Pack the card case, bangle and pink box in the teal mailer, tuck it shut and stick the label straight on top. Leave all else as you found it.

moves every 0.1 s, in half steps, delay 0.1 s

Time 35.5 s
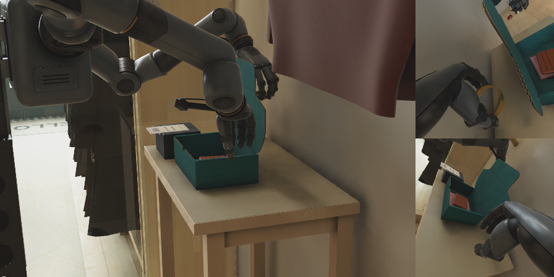C515 R512593566506597525524474594032t517522623i526571624m506571624r485571621e442504495 L532582676508600496442508581068t516497623i527416625m506409625r484419621e436575698

L496404477498502495500
L490406474498502495500t503488500r500499500
L481408467498504496500
L471412460498504496500
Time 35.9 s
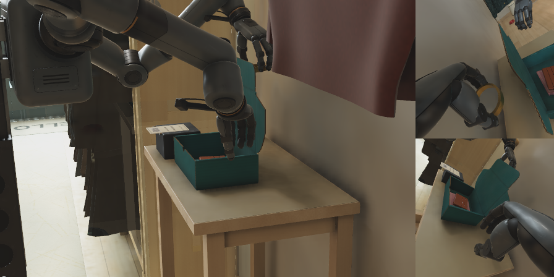C515 R512593566506597525524474594032t517522623i526571624m506571624r485571621e442504495 L531561671513599495443512582068t516497623i527416625m506409625r484419621e441569698

L458424455498502496500
L445440450498502496500e497500503
L433460444e485504520
L423482445497504499500e472506535
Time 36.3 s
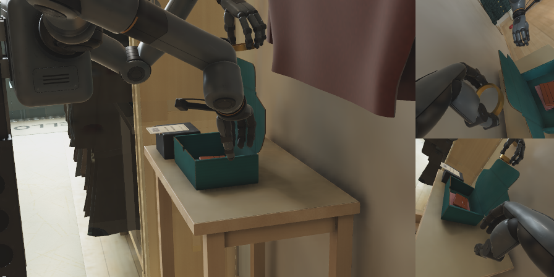C515 R512593566506597525524474594032t517522623i526571624m506571624r485571621e442504495 L521546661516599494445514583068t517497623i527416625m506409625r484418621e444566698

L420502444498504501500e468516525
L424520442499504503500
L435540439501504506500
L450558441503506507500
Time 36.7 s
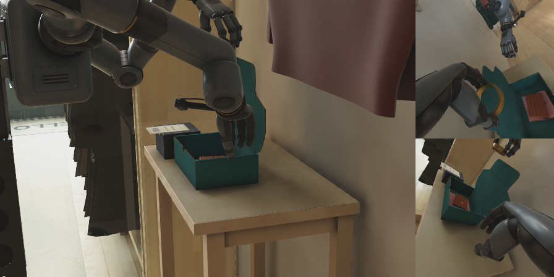C515 R511593567506597525524474594032t517522623i526571624m506571624r485571621e442504495 L504548648515599493447514584068t517497623i527416625m506409625r484418621e437570703

L467574447503506507500
L485584456502506510500
L498592466502506510500
L507596471504508509500
